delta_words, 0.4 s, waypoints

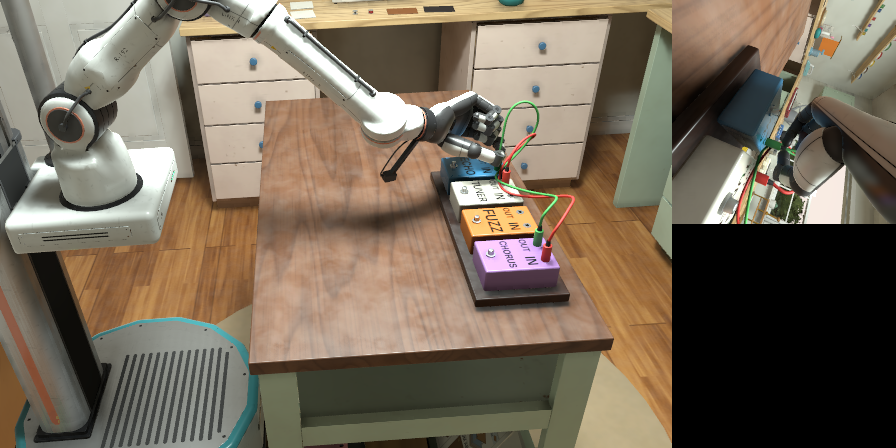R 327 642 1166, 90 36 -24, 25 2 97, 0, tips 24 51 153, 26 81 155, 9 62 97, -14 58 85, -31 57 77. Camera 1605, -2 57 82, 100 3 0

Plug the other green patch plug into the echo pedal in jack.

R left 17 up 5 away 5 tipaway 0 open 14t500491502i499511502m500501506r500499508l500499505
